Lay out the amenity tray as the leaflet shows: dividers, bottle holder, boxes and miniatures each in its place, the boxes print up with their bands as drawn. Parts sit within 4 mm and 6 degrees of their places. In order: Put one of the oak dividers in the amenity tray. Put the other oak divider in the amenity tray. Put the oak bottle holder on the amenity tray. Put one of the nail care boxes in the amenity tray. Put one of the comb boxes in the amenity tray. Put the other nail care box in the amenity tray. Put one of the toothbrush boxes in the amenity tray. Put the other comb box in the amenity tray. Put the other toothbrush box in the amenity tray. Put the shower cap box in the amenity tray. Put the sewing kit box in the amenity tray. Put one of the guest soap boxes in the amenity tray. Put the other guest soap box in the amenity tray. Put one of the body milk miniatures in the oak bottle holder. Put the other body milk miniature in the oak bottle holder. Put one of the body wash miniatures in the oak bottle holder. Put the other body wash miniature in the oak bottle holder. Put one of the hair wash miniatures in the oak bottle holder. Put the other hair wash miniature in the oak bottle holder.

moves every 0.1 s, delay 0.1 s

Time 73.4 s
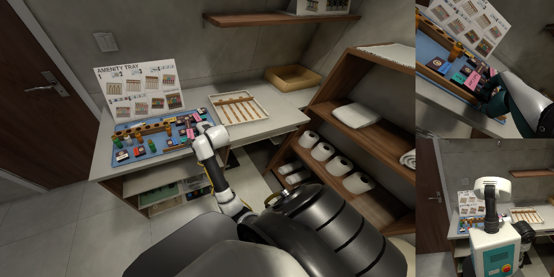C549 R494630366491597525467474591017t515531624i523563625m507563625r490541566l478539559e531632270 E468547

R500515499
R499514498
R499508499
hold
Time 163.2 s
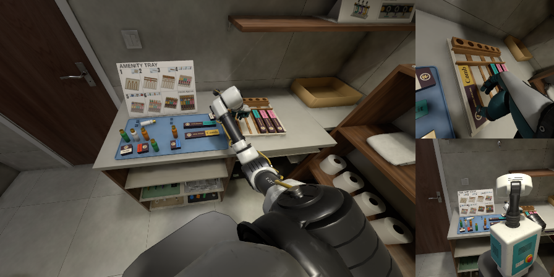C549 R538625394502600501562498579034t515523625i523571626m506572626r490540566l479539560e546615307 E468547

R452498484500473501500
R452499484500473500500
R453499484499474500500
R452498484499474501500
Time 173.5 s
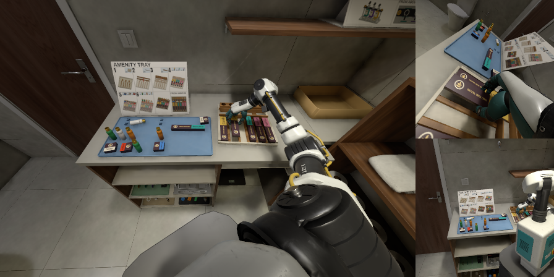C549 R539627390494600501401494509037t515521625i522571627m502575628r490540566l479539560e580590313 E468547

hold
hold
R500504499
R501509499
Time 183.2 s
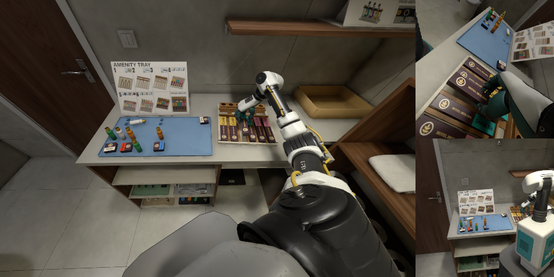C549 R552623391514599500401514504027t515527624i522569627m503569628r490540566l479539560e579588316 E468547

hold
hold
R499497498501499504500
R498498496502497507500
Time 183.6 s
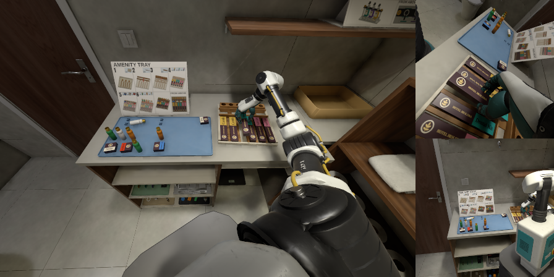C549 R552623391512599500401512503027t515527624i522569627m503569628r490540566l479539560e579587316 E468547

R499501496502497506500
R500505497
R499505499
R499503499
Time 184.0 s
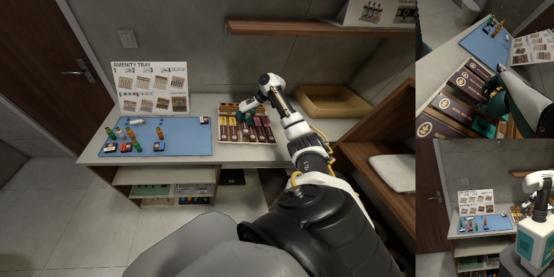C549 R552625390507600502400507500027t515527624i522569627m503569628r490540566l479539560e581587314 E468547

hold
R500499498
hold
hold
hold
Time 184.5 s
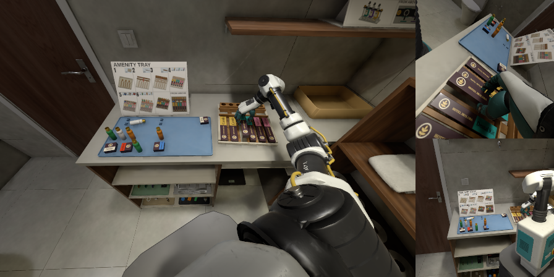C549 R552625390507600502400507500027t515527624i522569627m503569628r490540566l479539560e581587314 E468547

R499498498501500499500
R499498499501500497500
R500502499
R499507499
R500511499
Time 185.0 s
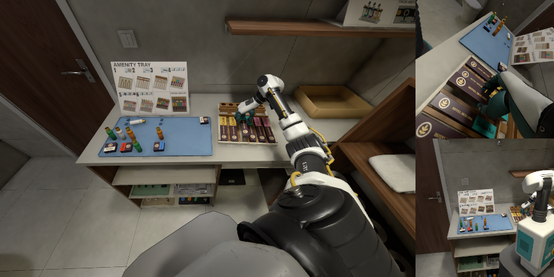C549 R552626390510599503400510500027t515527624i522569627m503569628r490540566l479539560e580588314 E468547

R500512499
R500511499
R499509499
R499506499
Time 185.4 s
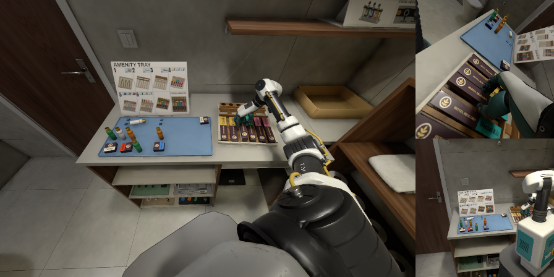C549 R552632391510599503400510500027t515527624i522569627m503569628r490540566l479539560e579590314 E468547

R499505499
R500503498
R500501498
hold
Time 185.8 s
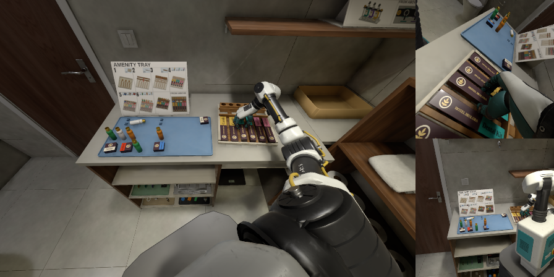C549 R552634391510599503400510500027t515527624i522569627m503569628r490540566l479539560e579591314 E468547

hold
Rt499500500i500499500m500499500
Rt500499500i500499500m500499500
Rt500498500i500502500m500502500
Rt500496500i500505500m499505500
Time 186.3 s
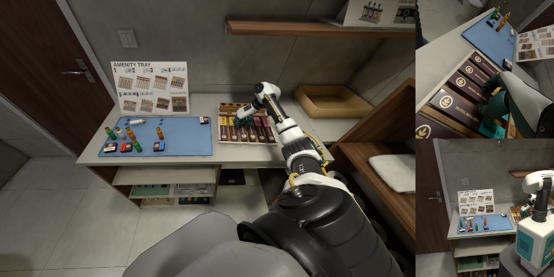C549 R552634391510599503400510500028t515526624i522569627m503569628r490540566l479539560e579591314 E468547

Rt500496500i499506500m499506500
hold
Rm500505500
Ri500503500
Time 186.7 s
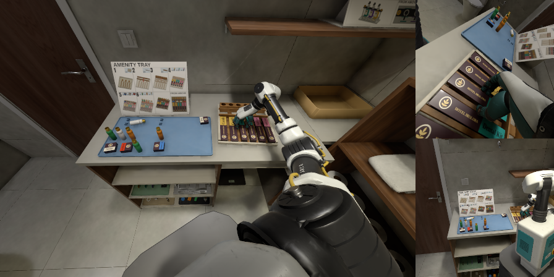C549 R552634391510599503400510500036t515522624i521574627m502572628r490540566l479539560e578591314 E468547

Rm500505500
hold
R499496499m500505501
R498490498i500503500
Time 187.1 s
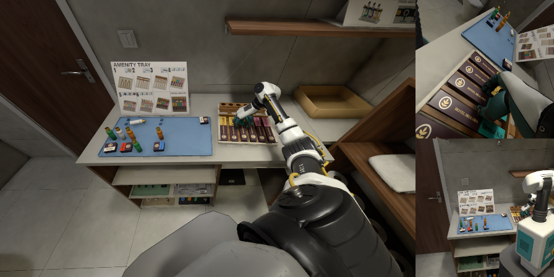C549 R552634391510599503400510500037t515522624i521575627m502573627r490540566l479539560e579591314 E468547

R492479497500502500500
R481465495500506500500t500501500m499504501
R466458491500513501500
R450459486500521501500i501498500m501500499
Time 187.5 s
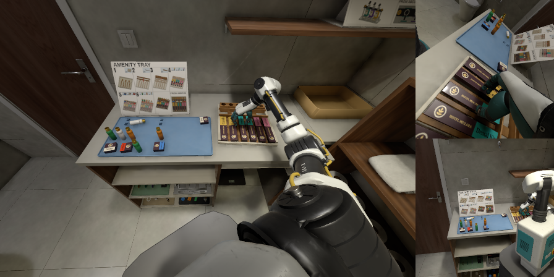C549 R545622389510600502401509509040t515522624i521577626m502578628r490540566l479539560e581589313 E468547

R445469482500527502500i502496499m503496498
R448481481500531503500i502496499m504495498
R457491480500532503500i502497499m503496498
R465496480500533503500i501498500
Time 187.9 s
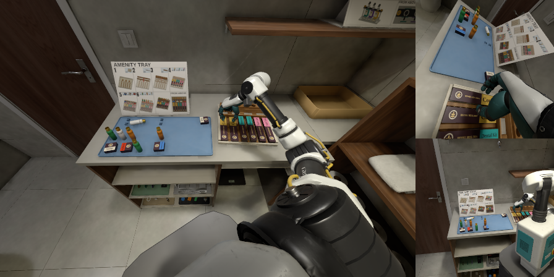C549 R525614382507600499412507547035t515523624i523573626m506573626r490540566l479539560e581594310 E468547

R472498481500533503500m501499499
R478498481501533502500i500499500m500499500
R481499481501533502500
R483498481501533501500
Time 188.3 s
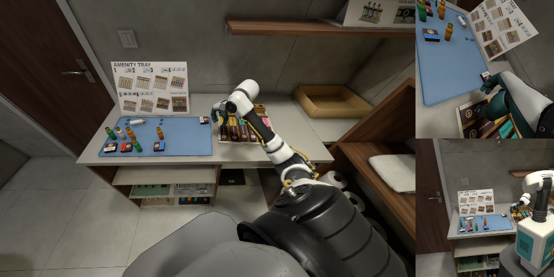C549 R515614375503600498441503581034t515523624i524571626m506572625r490540566l479539560e571608305 E468547

R483499482501532501500
R482499482501531501500
R480499482501530500500
R477499482501529500500
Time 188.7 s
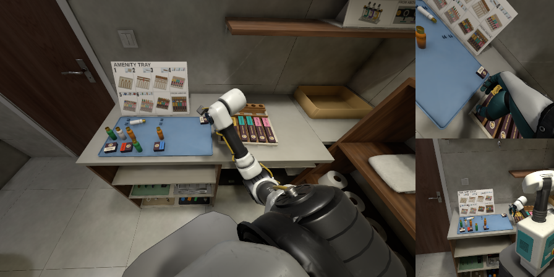C549 R508614368499600499481501598034t515523624i524571625m506571625r490540566l479539560e540622297 E468547

R478499484501524499500
R483499488501517499500
R490499493500510499500
hold
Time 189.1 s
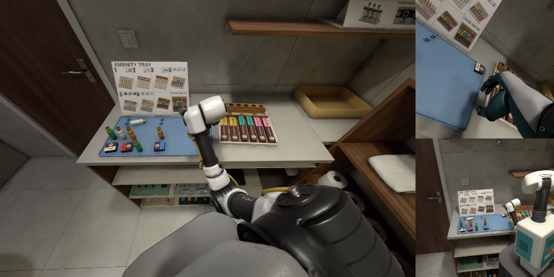C549 R502614364499600501507499600034t515523624i524571625m506571625r490540566l479539560e517624289 E468547

hold
R499499499500500499500
hold
hold
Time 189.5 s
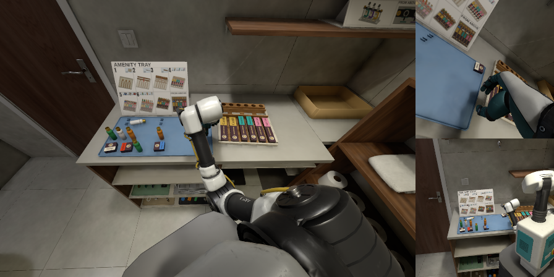C549 R502614364500600500509500600034t515523624i524571625m506571625r490540566l479539560e515624288 E468547

hold
B502507504
B507519513
B511532522
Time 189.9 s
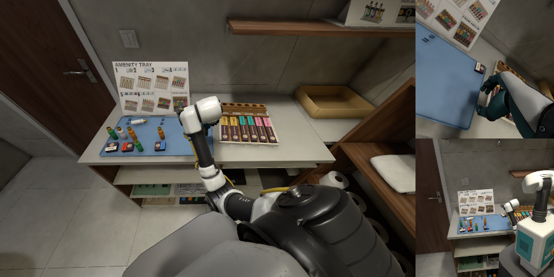C549 R501614364500600500508500600034t515523624i524571625m506571625r490540566l479539560e512624288 E468547

B515544530
B517552534
B518555536
B517553535
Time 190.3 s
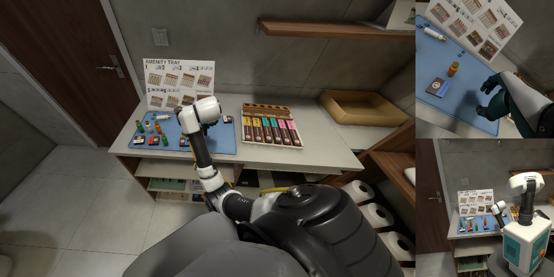C549 R501614363500600500508500600034t515523624i524571625m506571625r490540566l479539560e515623288 E468547

B515548533
B512538526
R504498499 B509525518
B504511508
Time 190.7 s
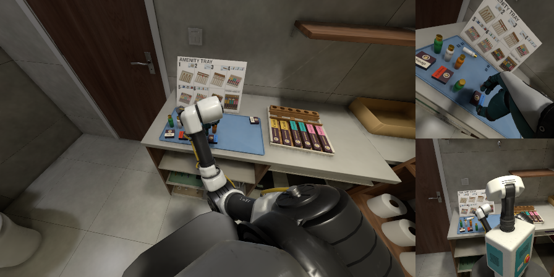C549 R503614364501600500508500600034t515523624i524571625m506571625r490540566l479539560e518624289 E468547

hold
hold
hold
hold
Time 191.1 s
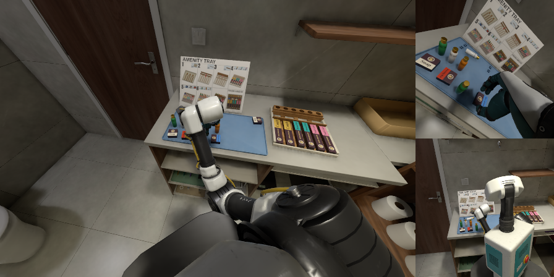C549 R502614364500600500508500600034t515523624i524571625m506571625r490540566l479539560e515624289 E468547

hold
hold
hold
hold
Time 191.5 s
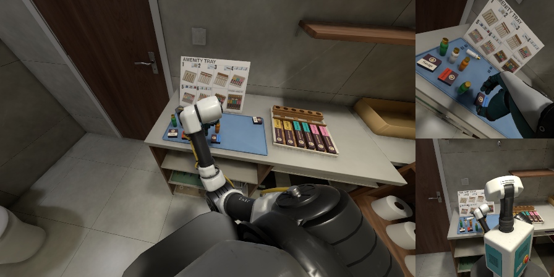C549 R502614364500600500508500600034t515523624i524571625m506571625r490540566l479539560e516624289 E468547

hold
hold
R499499498t500496500i500503500m500503500
R500500497t500486500i500514500m500514500
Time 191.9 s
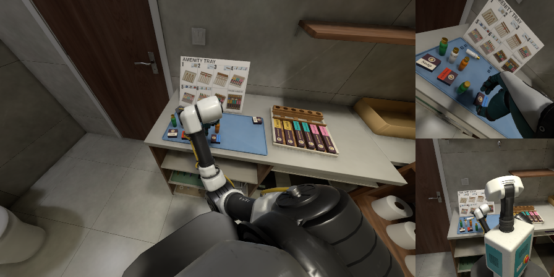C549 R502614364500600500508500600035t515522624i524572625m506572625r490540566l479539560e515624289 E468547

R500506497
R500512498t500490500
R500520498
R500526499
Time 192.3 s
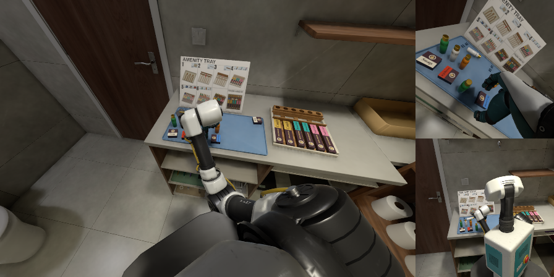C549 R502619364500600500508500600061t515509625i524585625m506585625r490540566l479539560e517626285 E468547

R500531499
R500533499
R499530498
R499525498
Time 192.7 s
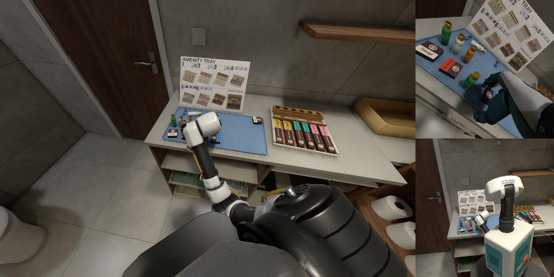C549 R502632364500600500508500600062t515508624i524585625m506585625r490540566l479539560e522629278 E468547

R499517499
R500511499
R502505499
R505501498
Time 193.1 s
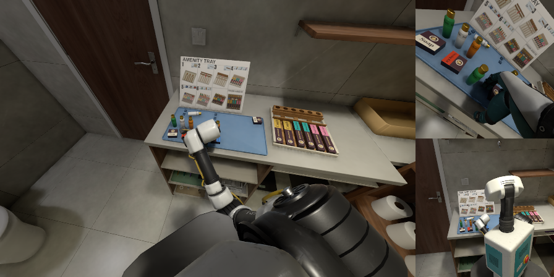C549 R502638364500600500508500600062t515508624i524585625m506585625r490540566l479539560e524630275 E468547

R508498498
R510498498
R512498498
R513499498
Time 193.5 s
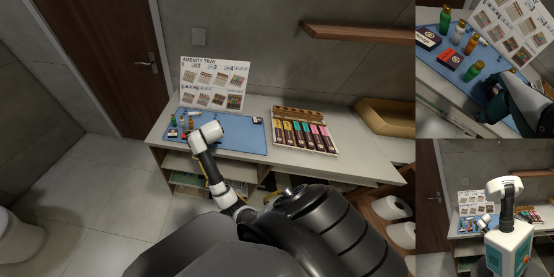C549 R506638363500600500508500600062t515508624i524585625m506585625r490540566l479539560e529631275 E468547

R514498498
R514498498
R513498497
R511498498
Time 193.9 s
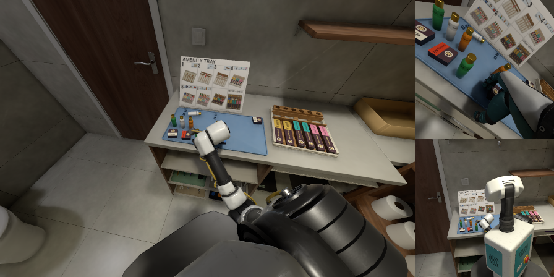C549 R512638363500600500508500600062t515508624i524585625m506585625r490540566l479539560e537631276 E468547

R508499498
R506498498
hold
hold
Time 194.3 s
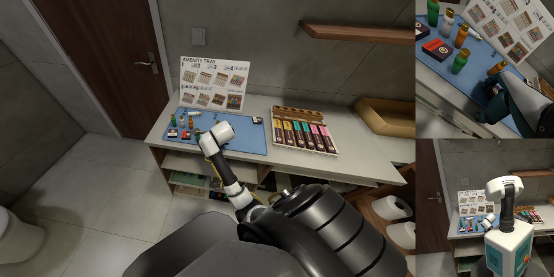C549 R514638362500600500508500600062t515508624i524585625m506585625r490540566l479539560e542631276 E468547

hold
R500492500
R500483500
R502469502
R507460505
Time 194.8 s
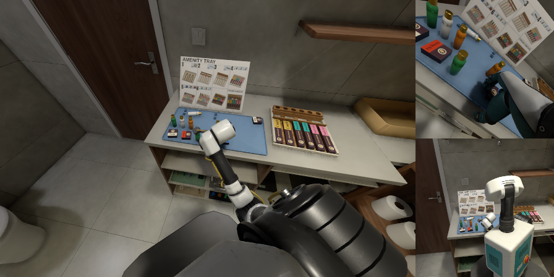C549 R515634363500600500508500600062t515508624i524585625m506585625r490540566l479539560e541630280 E468547

R519464515500501500500
R529477523500502500500
R525496519
R513511509
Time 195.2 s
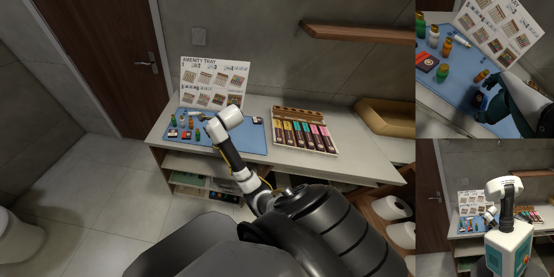C549 R523623369500600500510500599062t515508624i524585625m506585625r490540566l479539560e557622292 E468547

R502521501
R498522499
R498516499
R500508500
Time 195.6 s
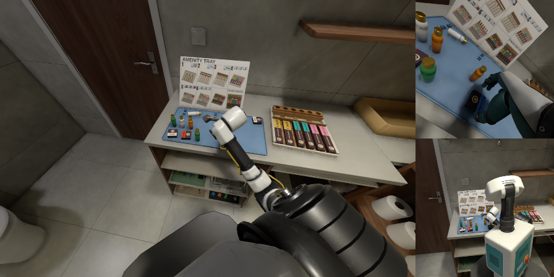C549 R524631371500600500510500599062t515508624i524585625m506585625r490540566l479539560e559624288 E468547

hold
hold
hold
hold
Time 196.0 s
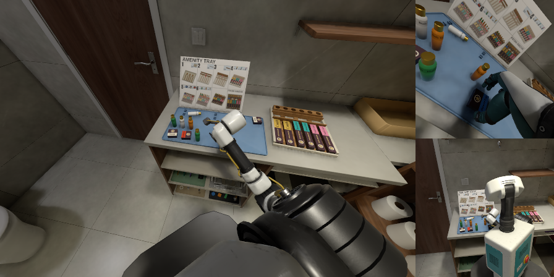C549 R525632371500600500510500599062t515508624i524585625m506585625r490540566l479539560e559624287 E468547

hold
hold
R498498499
hold
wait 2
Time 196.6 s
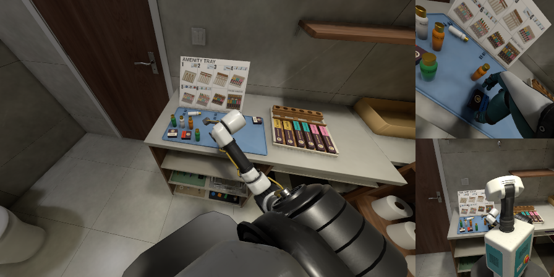C549 R524632371500600500510500599062t515508624i524585625m506585625r490540566l479539560e558624287 E468547

R501498499500501500500
R502500499500502500500
R501506499
R500513499
R499512499
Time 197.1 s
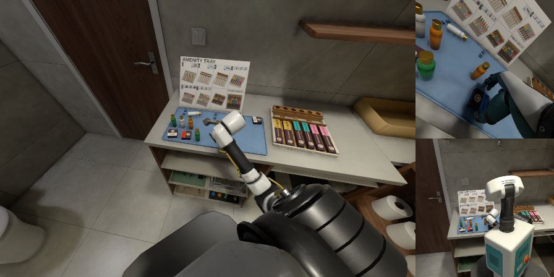C549 R525635371500600500512500599062t515508624i524585625m506585625r490540566l479539560e559625286 E468547

R499507499
R499502499
hold
hold
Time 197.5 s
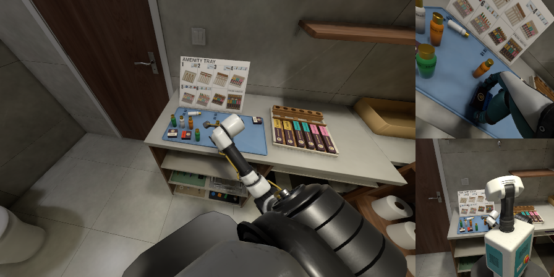C549 R525637371500600500512500599062t515508624i524585625m506585625r490540566l479539560e558625284 E468547

hold
Rt502510500i498495500m498496500
Ri498497500m498498501
Ri499497501m498498501
Rt500503500i500498501m499497501
Ri500497500
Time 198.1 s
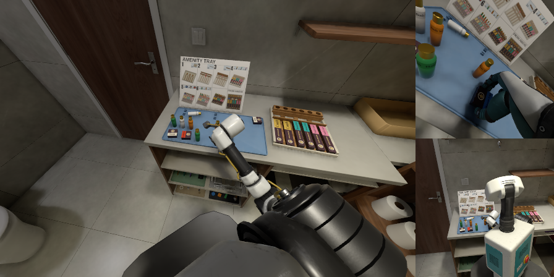C549 R525637371500600500512500599050t517517625i522582626m504583626r490540566l479539560e558625284 E468547

Ri500495500m500496500
Rt500502500i500494500m500496500
Rm500496500
Ri499495500m500496500
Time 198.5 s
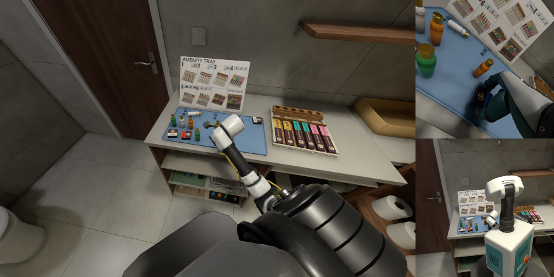C549 R525637371500600500512500599047t516516625i522578626m504579627r490540566l479539560e558625284 E468547

Ri499495499m500496499
hold
Rt499504499
hold
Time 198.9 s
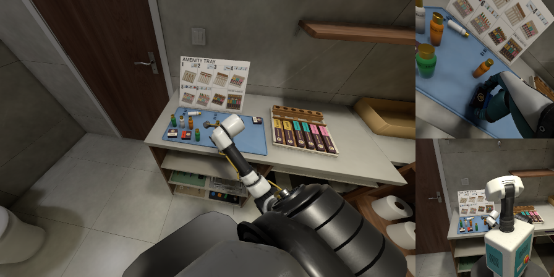C549 R525637371500600500512500599047t516515625i521576626m503577626r490540566l479539560e558625284 E468547

R499496499
R499490499
R501479501500502500500
R505466504500505500500
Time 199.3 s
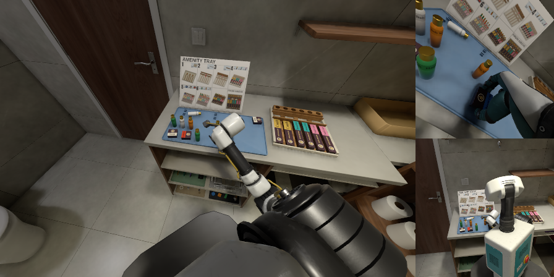C549 R525634371500600500513500599047t515515624i521576626m503577626r490540566l479539560e558625286 E468547

R512457510500511500500
R520454516500517500500
R526461522500523500500
R530472525500527500500
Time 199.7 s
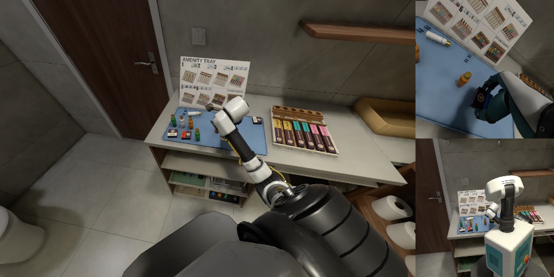C549 R532618377500600500534500594047t515515624i521576626m503577626r490540566l479539560e559617299 E468547

R532484527500529499500
R533492527500530499500
R533497527500529499500
R533498527500529500500
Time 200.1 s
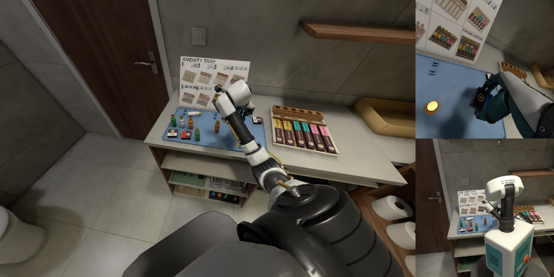C549 R546614388500600500568500573047t515515624i521576626m503577626r490540566l479539560e556611309 E468547

R533498527500529500500
R533498527501530499500
R532498526501528499500
R530498524501526499500
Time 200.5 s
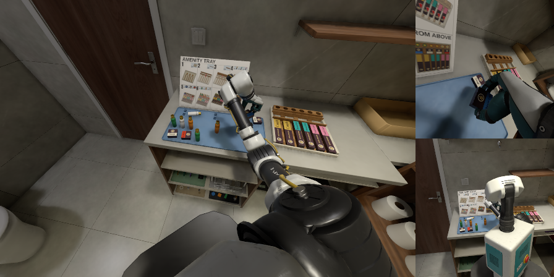C549 R559614399499600500591501541047t515515624i521576626m503577626r490540566l479539560e550602319 E468547

R524498519500522499500
R516498513500515499500
R509498507501508499500
R503498502501503500500
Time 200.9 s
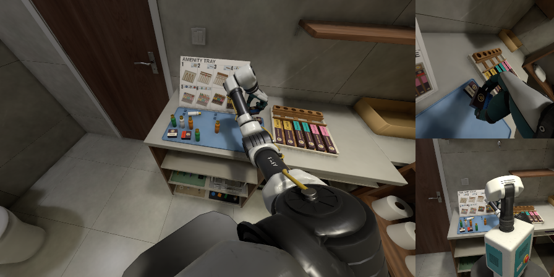C549 R567614405500600499598500519047t515515624i521576626m503577626r490540566l479539560e546594325 E468547

hold
hold
hold
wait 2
R500498498 B505499494
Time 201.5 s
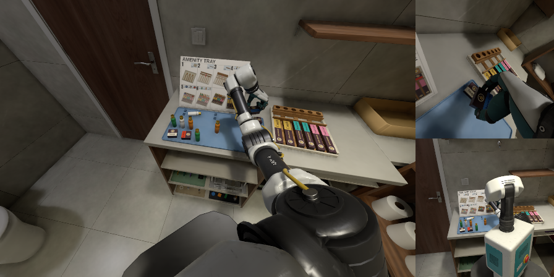C549 R567614406500600500598500518047t515515624i521576626m503577626r490540566l479539560e546594325 E468547

B512498484
B521497473
B528496464
B535494455
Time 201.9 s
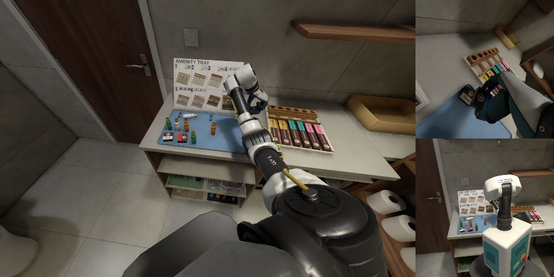C549 R567614406500600500598500518047t515515624i521576626m503577626r490540566l479539560e545594326 E468547

B539493449
B543492444
B543492443
B542492445
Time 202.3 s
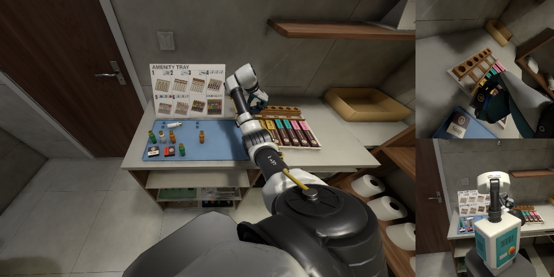C549 R567614406500600500598500518047t515515624i521576626m503577626r490540566l479539560e546594325 E468547

B540493448
B536494453
B530495460
B524496469
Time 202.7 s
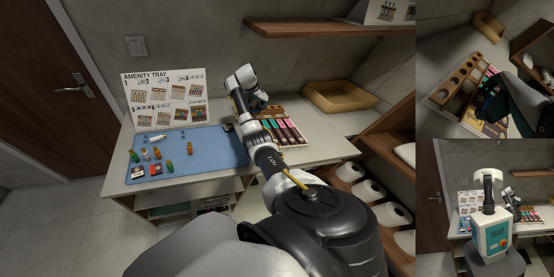C549 R567614405500600500598500518047t515515624i521576626m503577626r490540566l479539560e547594324 E468547

B516497479
B507499491
hold
hold
